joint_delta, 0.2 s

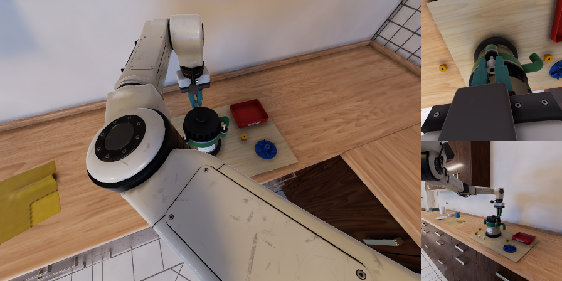R joints -46 78 84 61 -77 -89 -17, 923 128 186, 0 0 -100, 4 -100 0, 15. Torso joints 589. Base. Head -14 59. Camera 508 178 600, 50 -13 -86, -25 -97 0

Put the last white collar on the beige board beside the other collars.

R488522504526478487487485 B500500500 E500500
